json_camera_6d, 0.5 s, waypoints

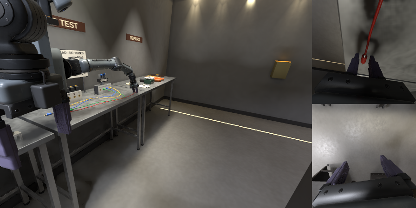R -217 71 264, -7 94 35, 20 -33 92, 94. L -241 -146 1650, 9 74 67, -93 -19 33, 30. Base. Camera 470, 7 -94 -35
{"right": {"position": [-0.217, 0.071, 0.264], "rotation": [-0.977, -0.134, 0.165, 0.201, -0.327, 0.923], "gripper": 0.094}, "left": {"position": [-0.241, -0.146, 1.650], "rotation": [-0.369, 0.648, -0.666, -0.925, -0.190, 0.328], "gripper": 0.030}, "base": [0.000, 0.000, 0.000]}

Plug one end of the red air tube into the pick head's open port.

{"right": {"position": [-0.216, 0.071, 0.264], "rotation": [-0.977, -0.134, 0.166, 0.201, -0.327, 0.923], "gripper": 0.094}, "left": {"position": [-0.241, -0.146, 1.650], "rotation": [-0.369, 0.649, -0.665, -0.925, -0.190, 0.328], "gripper": 0.000}, "base": [0.000, 0.000, 0.000]}
